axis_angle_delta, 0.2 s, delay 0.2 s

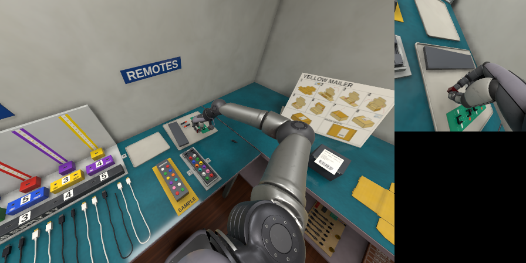R 518 -345 68, 0 0 -100, 87 49 0, 0, tips 13 30 104, 14 47 105, 6 37 58, -8 35 51. Base. Head -36 47. Camera 115 -50 591, 55 -40 -73, -59 -81 0

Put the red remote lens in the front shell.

position: -4.5 7.5 1.0; rotation: 0.00 0.00 -1.00 25.1; gripper: 0.0; thumb: 0.0 0.5 -0.1; index: 0.0 -0.4 -0.1; middle: 0.0 0.0 0.0; ring: 0.0 0.0 0.0
base: 0.0 0.0 0.0
